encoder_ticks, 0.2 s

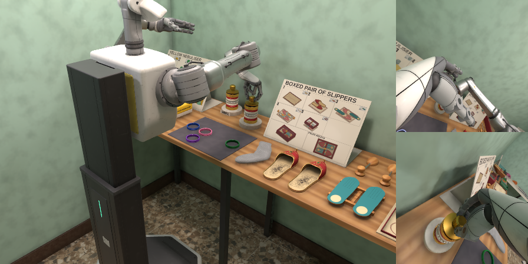R joints 93 13 -93 40 -105 97 -60, 732 -31 159, -1 0 -100, 26 -97 0, 24, tips 15 31 134, 26 71 135, 6 71 135, -11 46 60. L joints 28 57 20 127 -99 68 -82, 508 214 514, 25 -96 -16, -95 -27 13, 104, tips 9 10 133, 25 -112 135, 6 -113 135, -11 -113 131. Torso joints 746. Base. Camera -659 -992 857, 63 61 -47, 69 -72 -1
3108,2195,992,2506,851,3150,1362,24,15,31,134,26,71,135,6,71,135,-11,46,60,2367,2695,2274,3489,924,2820,1110,104,9,10,133,25,-112,135,6,-113,135,-11,-113,131,746,0,0,2048

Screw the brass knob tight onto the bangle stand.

3100,2107,1002,2301,872,3215,1402,9,16,47,130,25,63,133,6,65,133,-11,46,60,2366,2694,2274,3489,924,2820,1110,104,9,10,133,25,-112,135,6,-113,135,-11,-113,131,747,0,0,2048
